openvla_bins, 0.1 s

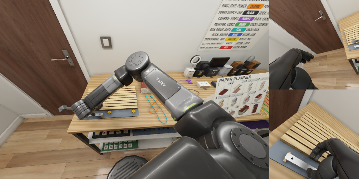R -265 148 599, -10 71 70, -7 -71 70, 27, tips 15 26 125, 24 68 126, 6 68 126, -10 40 66, -21 39 59. L -429 84 58, -2 70 71, 50 62 -61, 96, tips 15 12 123, 21 -106 124, 4 -106 125, -13 -107 122, -28 -104 102. Base. Head -30 44. Camera 583, 2 -70 -71

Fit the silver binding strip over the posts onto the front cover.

128 128 128 128 128 128 72 128 128 128 128 128 128 128 128 128 128 128 128 128 128 128 128 128 128 128 128 128 255 128 128 128 128 128 128 128 128 128 128 128 128 128 128 128 128 128 128 128 128
